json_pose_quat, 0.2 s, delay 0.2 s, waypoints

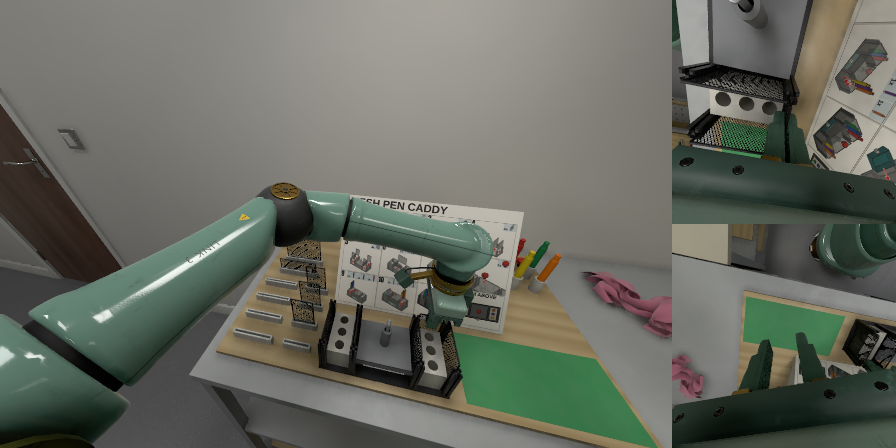R 434 -327 280, -1 0 -100, -58 81 0, 29. L 491 -44 105, 0 0 -100, 98 17 0, 2. Base. Camera 150 35 546, 76 33 -56, 39 -92 0
{"right": {"position": [0.434, -0.327, 0.280], "rotation": [0.005, 0.304, -0.953, 0.000], "gripper": 0.029}, "left": {"position": [0.491, -0.044, 0.105], "rotation": [0.002, 0.643, 0.766, 0.001], "gripper": 0.002}, "base": [0.000, 0.000, 0.000]}

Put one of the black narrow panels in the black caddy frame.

{"right": {"position": [0.434, -0.327, 0.281]}, "left": {"position": [0.490, -0.044, 0.101], "rotation": [0.001, 0.645, 0.764, -0.001], "gripper": 0.013}, "base": [0.000, 0.000, -0.001]}
